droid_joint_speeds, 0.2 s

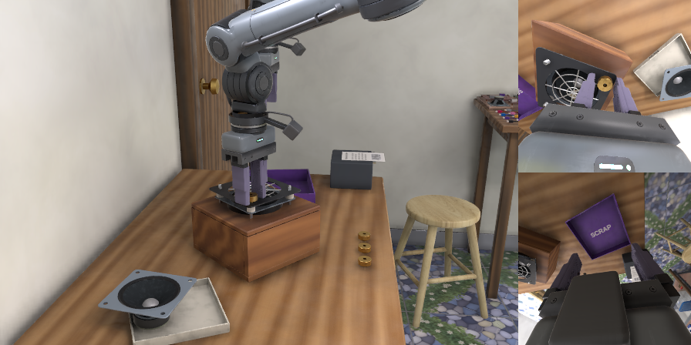R joints 85 9 -105 67 -73 1 149, 548 -58 244, 0 0 -100, 0 -100 0, 94. L joints 57 50 -78 82 -73 -19 92, 476 343 153, 0 0 -100, 42 91 0, 35. Torso joints 609. Base. Camera 219 1211 508, 25 -91 -33, -97 -26 -2

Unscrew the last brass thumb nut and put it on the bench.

[0.00, 0.00, 0.00, 0.00, 0.00, 0.00, 0.00, 0.00, 0.15, 0.03, -0.24, 0.03, 0.10, 0.10, -2.02, 0.63, 0.000, 0.000, 0.000, 0.00]
